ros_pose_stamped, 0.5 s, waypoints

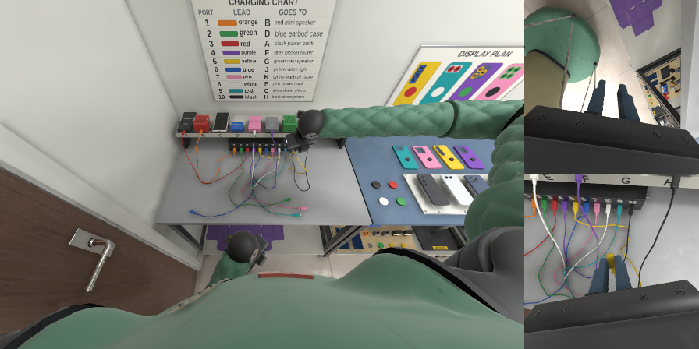R 634 -231 983, 38 6 -92, 15 -99 0, 12. L 277 -31 812, 4 -23 -97, 63 -75 20, 21. Base. Head -9 54. Camera 128 -16 1551, 57 -9 -81, -16 -99 0
right_pose: {position: {x: 0.6345, y: -0.2305, z: 0.9832}, orientation: {x: -0.978, y: -0.073, z: -0.195, w: 0.017}}
right_gripper: {position: 0.0116}
left_pose: {position: {x: 0.2770, y: -0.0308, z: 0.8118}, orientation: {x: 0.935, y: 0.335, z: -0.018, w: 0.116}}
left_gripper: {position: 0.0210}
base: {forward: 0.0000, left: 0.0000, turn_left: 0.000}
head: {pan: -0.164, tilt: 0.948}

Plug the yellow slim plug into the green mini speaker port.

right_pose: {position: {x: 0.7478, y: -0.2551, z: 0.9551}, orientation: {x: -0.977, y: 0.082, z: -0.195, w: -0.017}}
right_gripper: {position: 0.0000}
left_pose: {position: {x: 0.2775, y: -0.0305, z: 0.8115}, orientation: {x: 0.935, y: 0.335, z: -0.019, w: 0.116}}
